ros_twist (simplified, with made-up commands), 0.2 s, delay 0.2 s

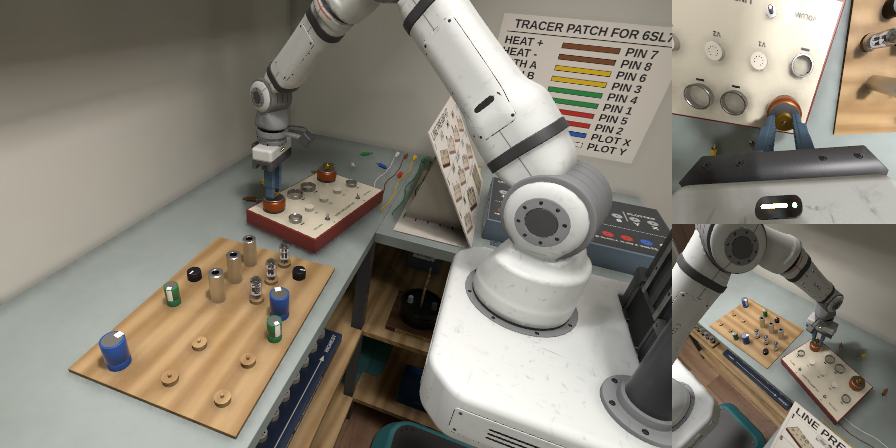R 607 -196 97, 0 0 -100, -8 100 0, 23. Base. Camera 174 556 537, 29 -80 -52, -93 -37 6

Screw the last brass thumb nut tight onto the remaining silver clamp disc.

twist: {linear: {x: 0.000, y: 0.000, z: 0.000}, angular: {x: 0.00, y: 0.00, z: 0.00}}
gripper: {position: 0.038}
cmd_vel: {linear: {x: 0.000, y: 0.000}, angular: {z: 0.00}}
